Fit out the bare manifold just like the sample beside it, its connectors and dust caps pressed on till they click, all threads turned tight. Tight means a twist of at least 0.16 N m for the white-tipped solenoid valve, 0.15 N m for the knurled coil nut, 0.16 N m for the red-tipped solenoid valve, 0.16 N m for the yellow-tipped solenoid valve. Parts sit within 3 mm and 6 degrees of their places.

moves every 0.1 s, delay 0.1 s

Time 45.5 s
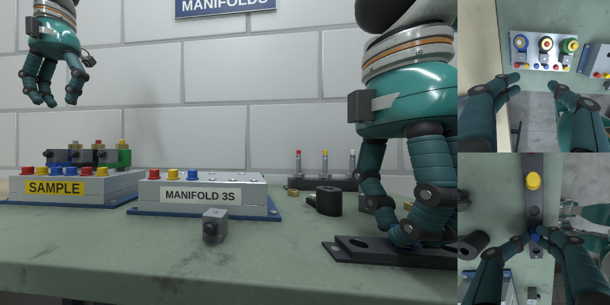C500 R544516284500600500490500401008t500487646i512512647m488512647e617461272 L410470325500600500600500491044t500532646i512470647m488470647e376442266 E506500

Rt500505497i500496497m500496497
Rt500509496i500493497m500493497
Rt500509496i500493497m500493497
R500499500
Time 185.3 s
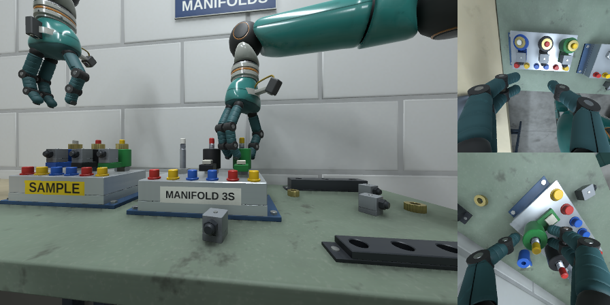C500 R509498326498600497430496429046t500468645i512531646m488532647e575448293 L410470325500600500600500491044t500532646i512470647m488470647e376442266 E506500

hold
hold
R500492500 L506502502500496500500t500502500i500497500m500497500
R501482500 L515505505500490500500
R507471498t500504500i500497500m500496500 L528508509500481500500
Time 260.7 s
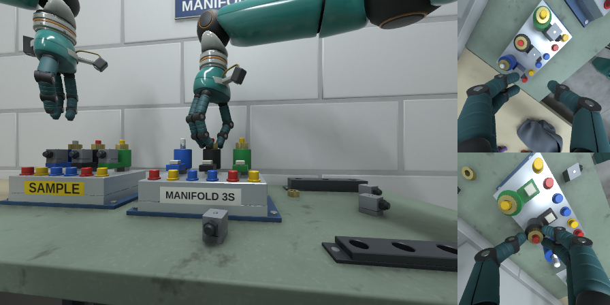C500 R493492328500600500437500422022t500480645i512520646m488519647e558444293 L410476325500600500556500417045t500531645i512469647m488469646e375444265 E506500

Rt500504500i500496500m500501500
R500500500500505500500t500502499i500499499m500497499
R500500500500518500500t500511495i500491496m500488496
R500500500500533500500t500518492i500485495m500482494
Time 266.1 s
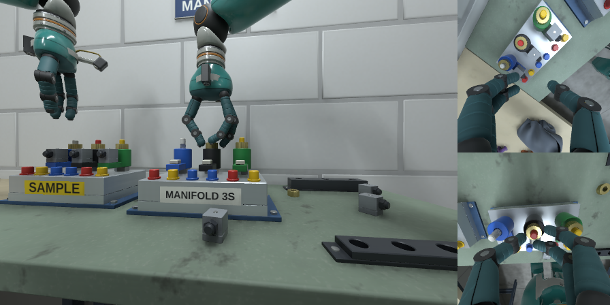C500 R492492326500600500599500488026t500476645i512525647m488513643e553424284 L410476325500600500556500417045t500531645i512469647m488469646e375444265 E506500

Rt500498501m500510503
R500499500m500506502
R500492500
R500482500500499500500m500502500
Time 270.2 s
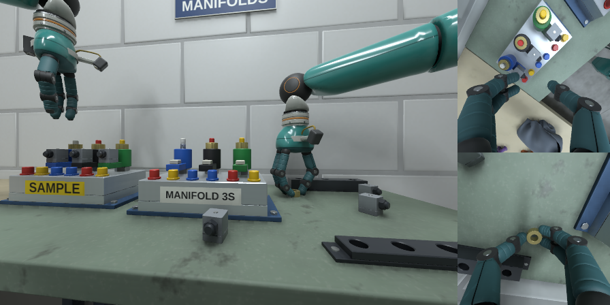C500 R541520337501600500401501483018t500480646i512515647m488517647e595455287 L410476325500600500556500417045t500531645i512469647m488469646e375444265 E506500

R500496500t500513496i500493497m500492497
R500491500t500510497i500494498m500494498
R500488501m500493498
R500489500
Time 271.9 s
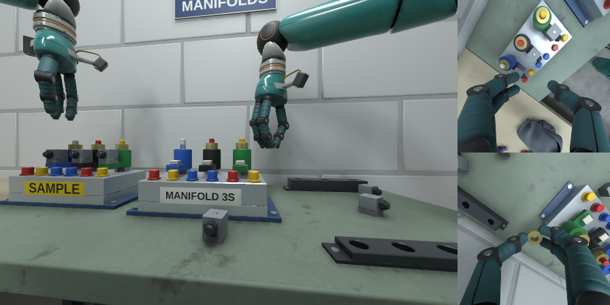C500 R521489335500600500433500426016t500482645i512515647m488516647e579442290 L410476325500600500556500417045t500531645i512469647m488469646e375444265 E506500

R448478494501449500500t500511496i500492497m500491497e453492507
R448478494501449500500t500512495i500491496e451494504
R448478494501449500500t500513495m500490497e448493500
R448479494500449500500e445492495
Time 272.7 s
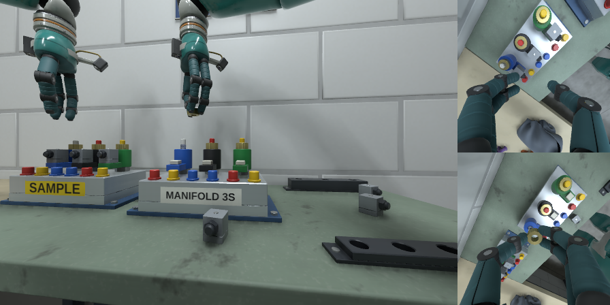C500 R479474330501600500563499422016t500483645i512515646m488516646e535438287 L410476325500600500556500417045t500531645i512469647m488469646e375444265 E506500

R491528499500490501500
R498529501
R500520501
R500510500
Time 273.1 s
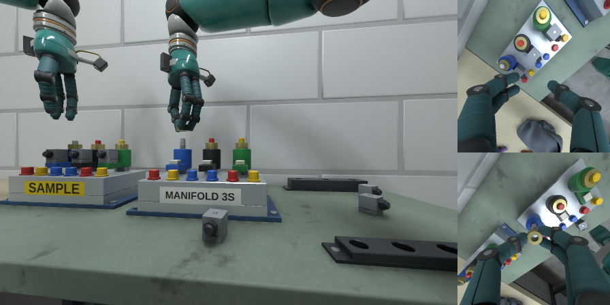C500 R476484330500600500570500428016t500483645i512515646m488516646e536444290 L410476325500600500556500417045t500531645i512469647m488469646e375444265 E506500

hold
hold
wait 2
R500504500500500498500
R500509501500500497500
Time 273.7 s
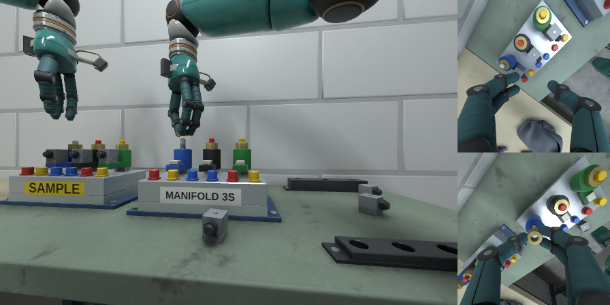C500 R476485330500600500569500428016t500483645i512515646m488516646e537444290 L410476325500600500556500417045t500531645i512469647m488469646e375444265 E506500

R499513501
R500513501e503504502
R501511500e504502502
R501508500
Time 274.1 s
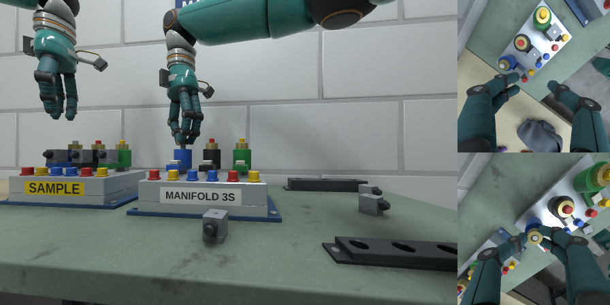C500 R476490330503600500569498428016t500483645i512515646m488516646e536446291 L410476325500600500556500417045t500531645i512469647m488469646e375444265 E506500

R500505500
hold
hold
R500502500500514500500
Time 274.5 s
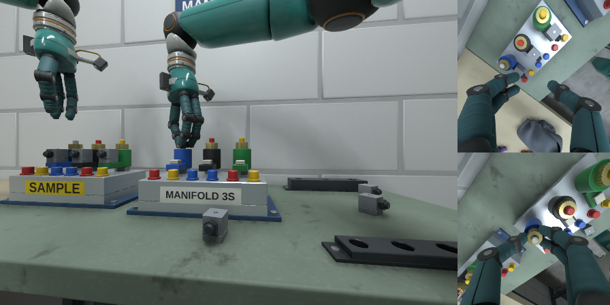C500 R476492330502600500569498428016t500483645i512515646m488516646e537446291 L410476325500600500556500417045t500531645i512469647m488469646e375444265 E506500

R500502500500531500500t500513495i500490497
R500501501499544500500m500489497
R501501501499552500500e500496499
R501502500499556500500m500489496
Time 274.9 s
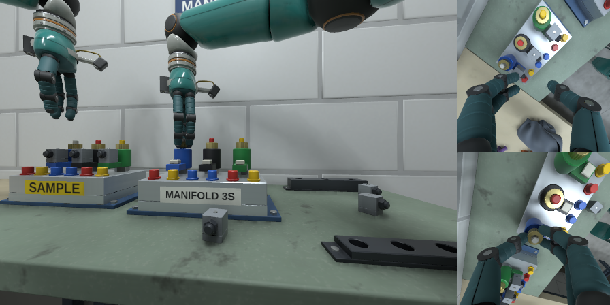C500 R476492330502600498526498404015t500483645i512515646m488516646e537447291 L410476325500600500556500417045t500531645i512469647m488469646e375444265 E506500

R501501500499558500500
R501501500499557500500
R501501500500557499500e503495499
R501501500500557499500
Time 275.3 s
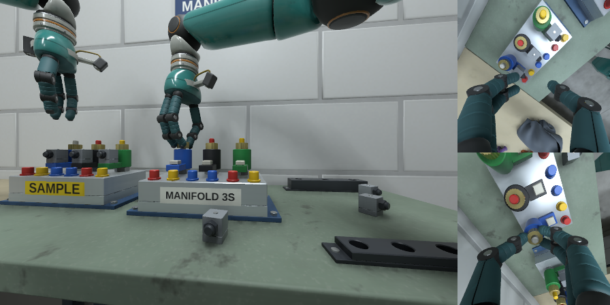C500 R477492330500600498436498423015t500483645i512515647m488516646e538445291 L410476325500600500556500417045t500531645i512469647m488469646e375444265 E506500

R500501500500557500500
R501501500499557501500e506494500
R501501500499557500500
R500501500500557500500
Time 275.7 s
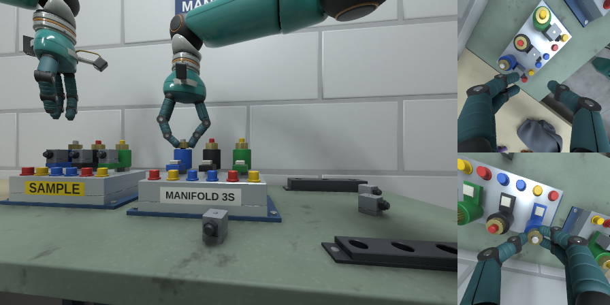C500 R477492330498600498400498499015t500483645i512515647m488516646e540442291 L410476325500600500556500417045t500531645i512469647m488469646e375444265 E506500

R500501500500557500500e503492498
R500501500499557500500
R500501500499557500500
R500501500500557500500e500492497
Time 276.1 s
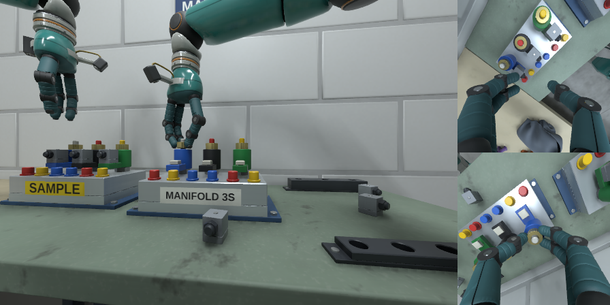C500 R477492329498600500426498567015t500483645i512515647m488516646e541440290 L410476325500600500556500417045t500531645i512469647m488469646e375444265 E506500

R500500500500557500500
R500500501500557500500
R500501501499557500500e495492496
R500501501499557500500
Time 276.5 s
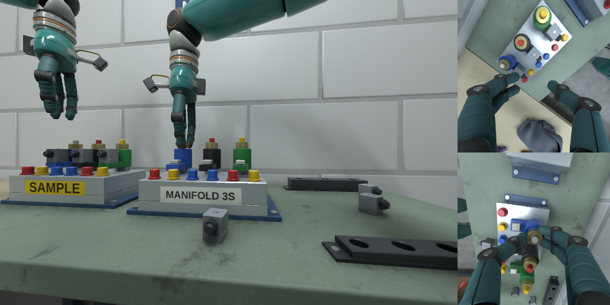C500 R476492329499600502513498599015t500483645i512515647m488516646e540436288 L410476325500600500556500417045t500531645i512469647m488469646e375444265 E506500

R500500501500557500500
R500500501500556500500e493491494
R500500501500556500500
R500500501500557500500
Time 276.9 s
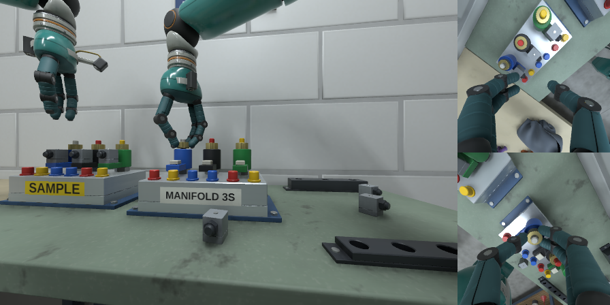C500 R476492329500600503577498564015t500483645i512515647m488516646e538434286 L410476325500600500556500417045t500531645i512469647m488469646e375444265 E506500

R500500501499556500500t500510496i500493497m500492497
R500500501499548500500t500503499i500497499m500497499e492496495
R500500500500537500500t500499500i500501500m500501500
R500500500500521500500t500498500i500502500m500502500
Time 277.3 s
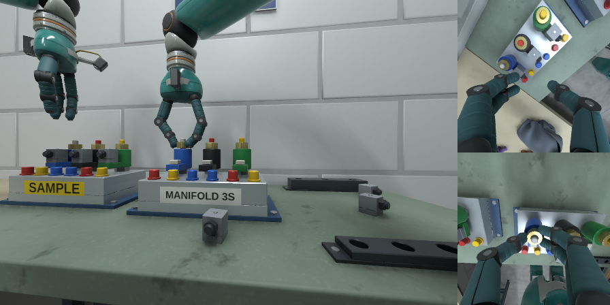C500 R476492330502600501600498493017t500482645i512515647m488517646e535432285 L410476325500600500556500417045t500531645i512469647m488469646e375444265 E506500

R500500500500507500500t500497500i500504500m500503500
Rt500496500i500504500m500504500
Rt500495500i500507500m500505500
Rt500497500i500505500
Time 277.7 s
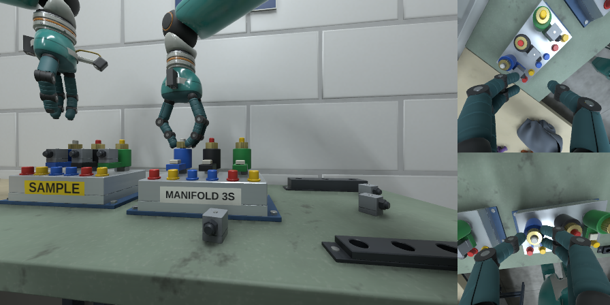C500 R476492330502600501598498481025t500478646i512519647m488520646e534431284 L410476325500600500556500417045t500531645i512469647m488469646e375444265 E506500

R499500500500497500500
R500500500500485500500
R500501499500470500500
R501500499500456500500e504502504
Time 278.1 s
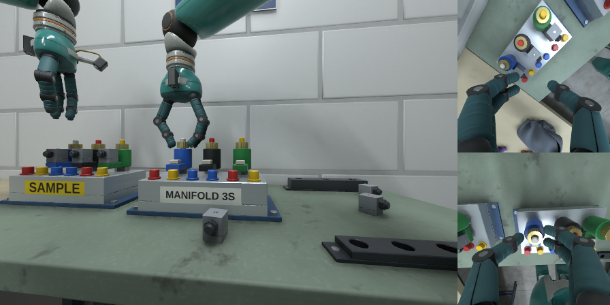C500 R476492330502600501600498497030t500476646i512523647m488523646e535431284 L410476325500600500556500417045t500531645i512469647m488469646e375444265 E506500

R501500500500447500500
R500500499500444500500
R501501499500443500500e507506505
R501500500500442500500
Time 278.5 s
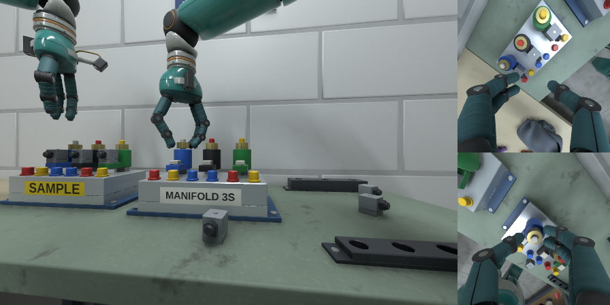C500 R476492329501600502573498569030t500476646i512523647m488523646e537434286 L410476325500600500556500417045t500531645i512469647m488469646e375444265 E506500

R501500500500442500500
R501500500500443500500e504506504
R501500500500443500500
R501500500500442500500
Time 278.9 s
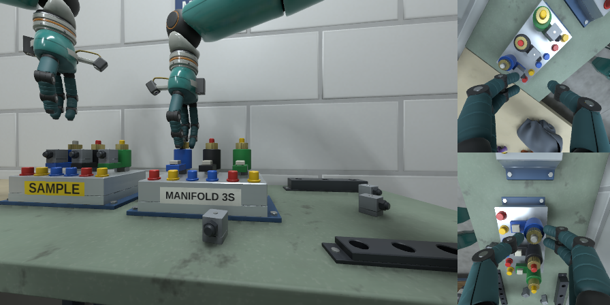C500 R477492329499600501494498600030t500476646i512523647m488523646e540437288 L410476325500600500556500417045t500531645i512469647m488469646e375444265 E506500

R501501500500442500500e501506503
R500500501500443500500
R500500501501443500500
R500500501501443500500e499505502
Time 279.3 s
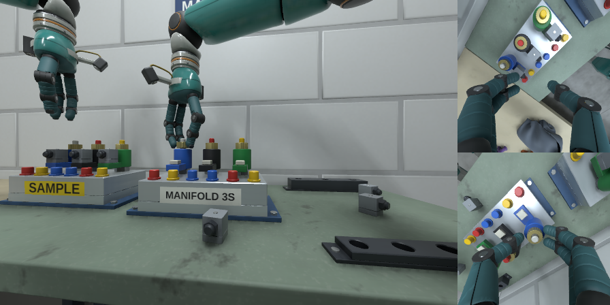C500 R477492330499600500414499551030t500476646i512523647m488523646e540441290 L410476325500600500556500417045t500531645i512469647m488469646e375444265 E506500

R501500501501443499500
R500500500500442499500
R499501501500442500500
R499500501501443500500e497503501
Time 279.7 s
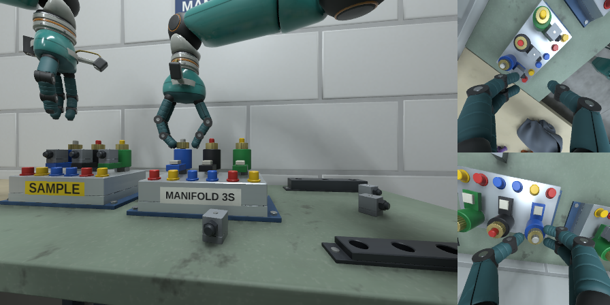C500 R477492330500600499406499467030t500476646i512523647m488523646e539444291 L410476325500600500556500417045t500531645i512469647m488469646e375444265 E506500

R500500501501443500500
R499499500501442500500
R499501500500442500500e498503500
R499500500501443500500
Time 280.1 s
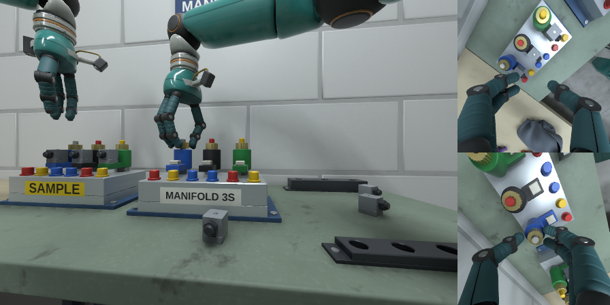C500 R477492330500600499454500411030t500476646i512523647m488523646e539445291 L410476325500600500556500417045t500531645i512469647m488469646e375444265 E506500

R499500500501443500500
R499500500501442500500e499503501
R499500500500444500500t500505500i500496500m500496500
R500500500500451500500i500495500m500495500
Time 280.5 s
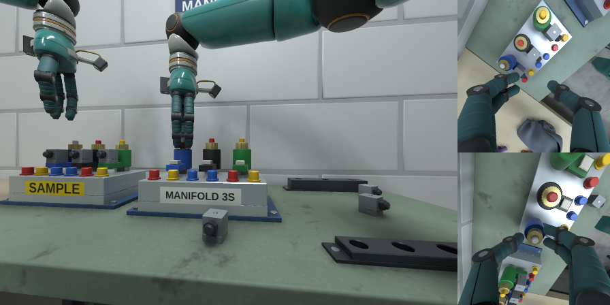C500 R476492330500600500538500408030t500476646i512523647m488523646e538446292 L410476325500600500556500417045t500531645i512469647m488469646e375444265 E506500

R500501500500462500500t500505500i500495500
R500500500500478500500t500505500i500495500m500495500
Rt500505500i500495500m500495500
Rt500500499i500495500m500501500
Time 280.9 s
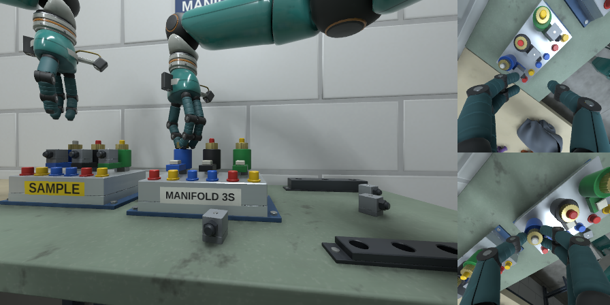C500 R476492330501600500576499435019t500481646i512518647m488518647e538448292 L410476325500600500556500417045t500531645i512469647m488469646e375444265 E506500

R500500500500503500500t500502499i500499499m500499499
R500500500500515500500t500508497i500496498m500495498e501497499
R500500500500530500500t500512496i500493497m500491497
R500500500500544500500t500510497i500494498m500493498
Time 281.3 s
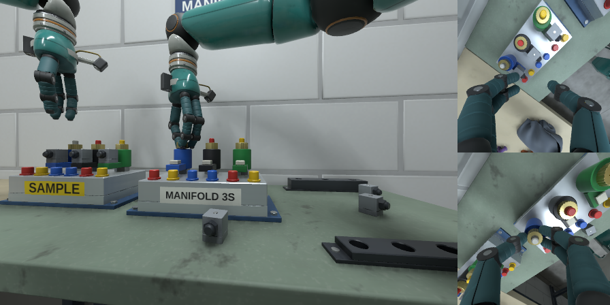C500 R476492330501600500559499419017t500483645i512516646m488518646e538447292 L410476325500600500556500417045t500531645i512469647m488469646e375444265 E506500

R501499500500553500500t500510497i500493498m500492498e502496499
R501499500500557500500
R501499500500558500500t500510496e501494499
R501500500500558500500
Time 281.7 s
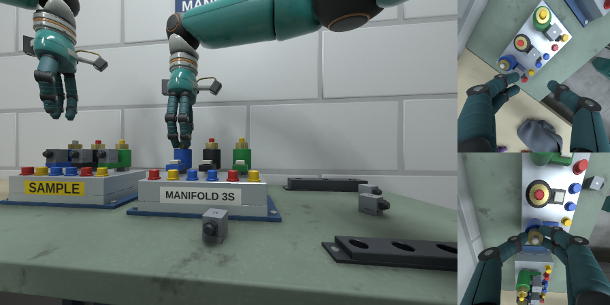C500 R477492330501600500490500400016t500483646i512516647m488518647e539446292 L410476325500600500556500417045t500531645i512469647m488469646e375444265 E506500

R500500500500557500500e501494498
R500500500500558500500
R500499500500558500500i500492497m500491497
R500499500500558501500t500511495i500490496m500490496e501494499
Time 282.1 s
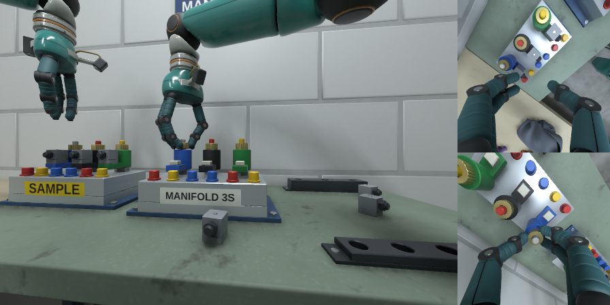C500 R477492330501600500418501443016t500484645i512516647m488518647e539444291 L410476325500600500556500417045t500531645i512469647m488469646e375444265 E506500

R500499500500558501500t500513495i500489496m500489496
R500499500500558500500m500489496
R500499500499557500500e498492497
R500499500499558500500
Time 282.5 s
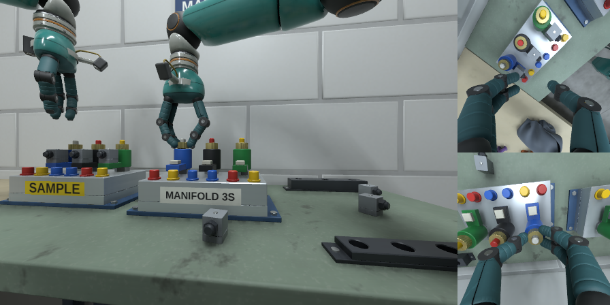C500 R477492329500600500407500536016t500483645i512516646m488517646e539441290 L410476325500600500556500417045t500531645i512469647m488469646e375444265 E506500

R500499501500558500500
R500499501500558500500
R500499500500558500500e498492497
R500499501500557500500
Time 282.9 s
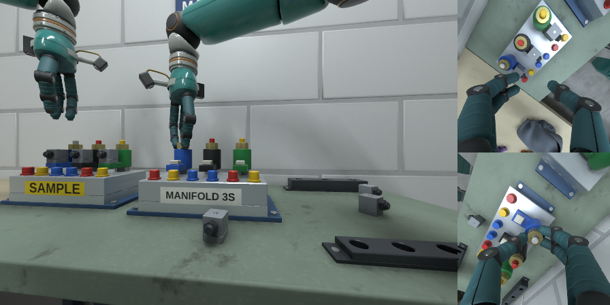C500 R477492329500600500458500591016t500483645i512516646m488517646e539440290 L410476325500600500556500417045t500531645i512469647m488469646e375444265 E506500

R500499501500557500500
R500499501500558500500e497492496
R500499501500558500500
R500499501499558500500
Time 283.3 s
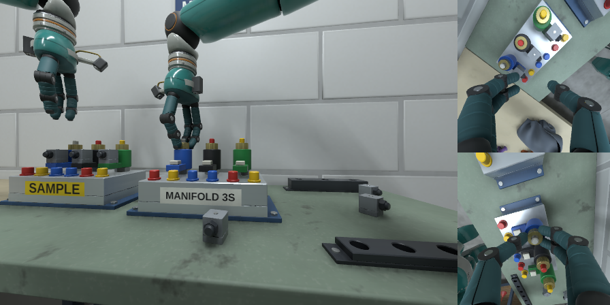C500 R476493329500600500551500586016t500483646i512515646m488517646e538436287 L410476325500600500556500417045t500531645i512469647m488469646e375444265 E506500

R500499501499558500500e497494495
R500499501500558500500
R500499501500556500500t500509497i500494498m500493498e496491494
R500499501500548500500t500503499i500498499m500498499
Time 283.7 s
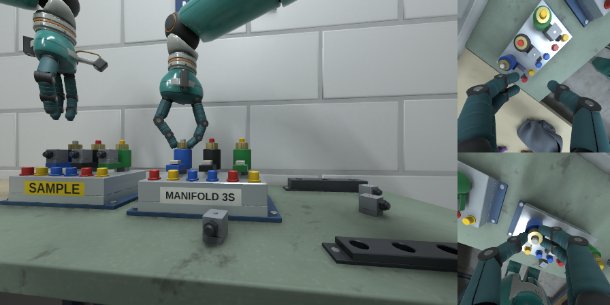C500 R476492330500600500599500517016t500483646i512515646m488517646e536433286 L410476325500600500556500417045t500531645i512469647m488469646e375444265 E506500

R500499500500538500500t500499500i500501500m500501500
R500499500500522500500t500498500i500502500m500502500
Rt500497500i500503500m500503500
Rt500496500i500504500m500504500
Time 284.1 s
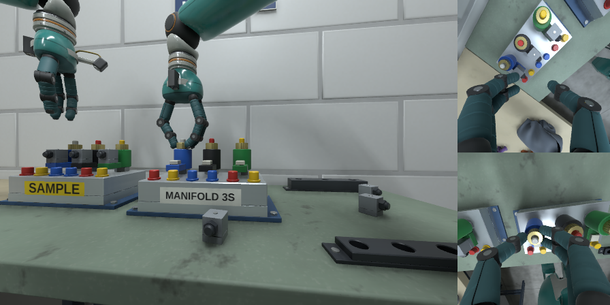C500 R476492330500600500598500481021t500480646i512518647m488520647e535432285 L410476325500600500556500417045t500531645i512469647m488469646e375444265 E506500

Rt500495500i500505500m500505500
Ri500504500m500502500
Ri500503500m500501500
R500500500500497500500
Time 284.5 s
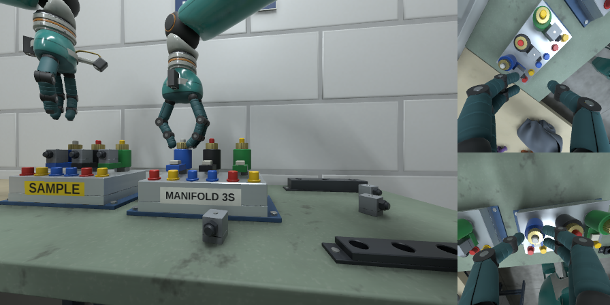C500 R476492330500600500598500481030t500476646i512523647m488523647e535432285 L410476325500600500556500417045t500531645i512469647m488469646e375444265 E506500

R500500500500484500500
R500500499500468500500
R501501499500455500500e503504503
R501500499500447500500
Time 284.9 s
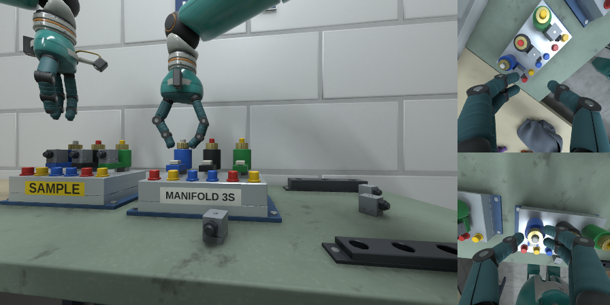C500 R476492330500600500597500524030t500476646i512523647m488523647e536433286 L410476325500600500556500417045t500531645i512469647m488469646e375444265 E506500

R501500499501443500500
R501500500501442500500e503505504
R501500500500443500500
R500500499500443500500
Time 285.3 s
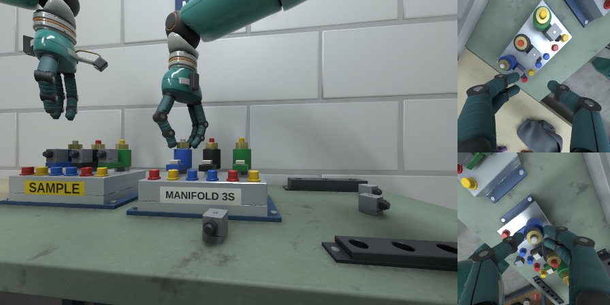C500 R476492329500600500554500584030t500476646i512523647m488523647e538435287 L410476325500600500556500417045t500531645i512469647m488469646e375444265 E506500

R501500500500443500500e503506503
R501500500501442500500
R501500500501442500500
R501500500500443500500e502505502
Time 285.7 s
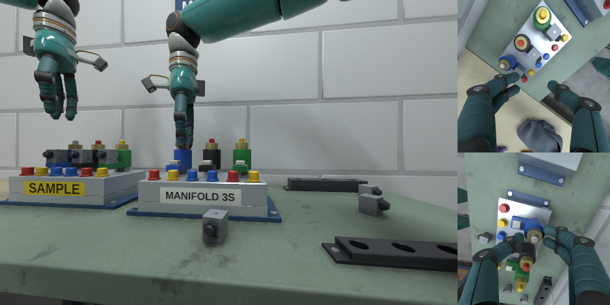C500 R477492329500600500460500592030t500476646i512523647m488523647e539439289 L410476325500600500556500417045t500531645i512469647m488469646e375444265 E506500

R501500501500443500500
R501500501501442500500
R501501501501442500500e500505503
R500500501500443500500
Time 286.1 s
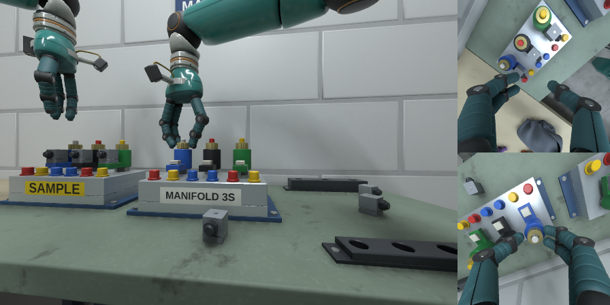C500 R477492330500600500404500529030t500476646i512523647m488523647e540441290 L410476325500600500556500417045t500531645i512469647m488469646e375444265 E506500

R499500501500443500500
R500500501501443500500e499504502
R500500501501442500500
R500500501501442500500
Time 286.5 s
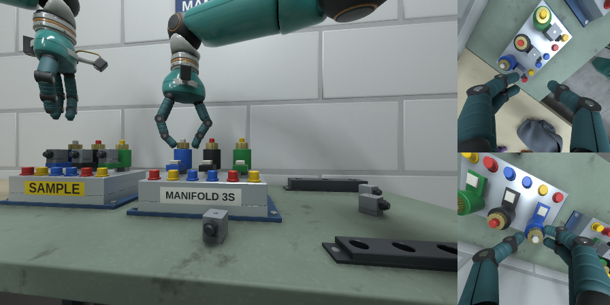C500 R477492330500600500416500446030t500476646i512523647m488523647e540444291 L410476325500600500556500417045t500531645i512469647m488469646e375444265 E506500

R499501500500443500500e497503501
R499500500500443500500
R498499500501442500500
R499500500501442500500e498503501
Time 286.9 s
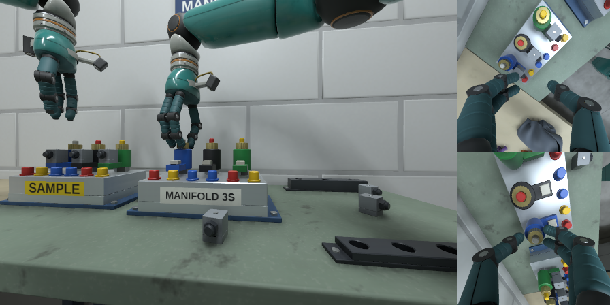C500 R477492330500600500487500401030t500476646i512523647m488523647e539446292 L410476325500600500556500417045t500531645i512469647m488469646e375444265 E506500

R499500500501443500500
R499500500500445500500t500506500i500495500m500495500
R499501499500452500500e499501500
R500500500501463500500t500506500i500495500m500495500
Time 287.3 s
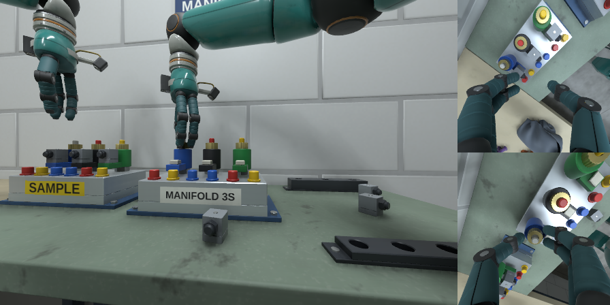C500 R476492330500600500563500422023t500480646i512520647m488520647e538447292 L410476325500600500556500417045t500531645i512469647m488469646e375444265 E506500

R500499500501480500500t500506500i500495500m500495500
Rt500506500i500495500m500498500
Rt500501499i500495500m500500499
R500500500500504500500t500505498i500497499m500496499
